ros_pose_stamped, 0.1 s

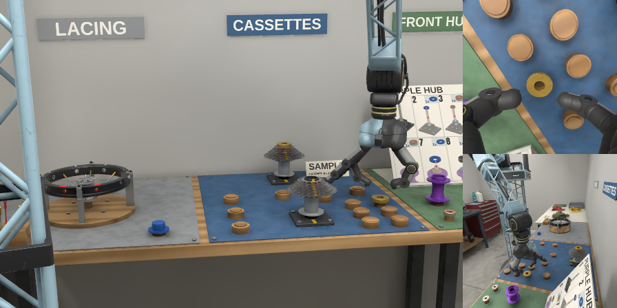R 774 295 54, 0 0 -100, -74 67 0, 47, tips 0 -36 158, 30 125 157, 0 34 160, -30 121 161. Base. Camera -48 -920 489, 32 92 -24, 94 -33 -2
pose: {position: {x: 0.7744, y: 0.2946, z: 0.0539}, orientation: {x: 0.403, y: -0.915, z: 0.001, w: 0.002}}
gripper: {position: 0.0467}
thumb: {thumb_x: 0.0000, thumb_y: -0.0362, thumb_z: 0.1578}
index: {index_x: 0.0303, index_y: 0.1249, index_z: 0.1568}
middle: {middle_x: 0.0000, middle_y: 0.0339, middle_z: 0.1600}
ring: {ring_x: -0.0303, ring_y: 0.1207, ring_z: 0.1605}
base: {forward: 0.0000, left: 0.0000, turn_left: 0.000}

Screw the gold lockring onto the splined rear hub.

pose: {position: {x: 0.7745, y: 0.2948, z: 0.0457}, orientation: {x: 0.403, y: -0.915, z: 0.001, w: 0.000}}
gripper: {position: 0.0476}
thumb: {thumb_x: 0.0000, thumb_y: -0.0367, thumb_z: 0.1576}
index: {index_x: 0.0303, index_y: 0.1241, index_z: 0.1565}
middle: {middle_x: 0.0000, middle_y: 0.0344, middle_z: 0.1597}
ring: {ring_x: -0.0303, ring_y: 0.1237, ring_z: 0.1576}
base: {forward: 0.0001, left: 0.0000, turn_left: 0.000}
